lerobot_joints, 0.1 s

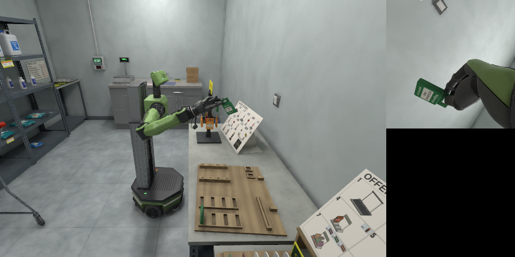R joints 29 88 85 5 -4, 546 -593 1293, 70 -59 41, 53 81 26, 0, tips 14 38 124, 23 52 125, 7 51 125, -10 43 56. Torso joints 519. Base. Camera 481 -1553 1579, -7 91 -42, 100 9 1
{"j1.pos": 28.8, "j2.pos": 88.2, "j3.pos": 85.4, "j4.pos": 5.4, "j5.pos": -3.8, "grip.pos": 0, "thumb_x.pos": 14.2, "thumb_y.pos": 38.0, "thumb_z.pos": 123.8, "index_x.pos": 23.4, "index_y.pos": 51.7, "index_z.pos": 124.9, "middle_x.pos": 6.9, "middle_y.pos": 50.9, "middle_z.pos": 124.7, "ring_x.pos": -10.0, "ring_y.pos": 42.9, "ring_z.pos": 55.7, "t1.pos": 518.7, "forward.pos": 0.0, "left.pos": 0.0, "turn_left.pos": 0.0}

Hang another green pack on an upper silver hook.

{"j1.pos": 27.3, "j2.pos": 90.7, "j3.pos": 88.1, "j4.pos": 9.3, "j5.pos": 0.2, "grip.pos": 0, "thumb_x.pos": 13.2, "thumb_y.pos": 46.9, "thumb_z.pos": 121.3, "index_x.pos": 22.8, "index_y.pos": 50.4, "index_z.pos": 124.7, "middle_x.pos": 5.7, "middle_y.pos": 44.4, "middle_z.pos": 121.7, "ring_x.pos": -9.9, "ring_y.pos": 42.9, "ring_z.pos": 55.7, "t1.pos": 519.5, "forward.pos": 0.0, "left.pos": 0.0, "turn_left.pos": 0.0}
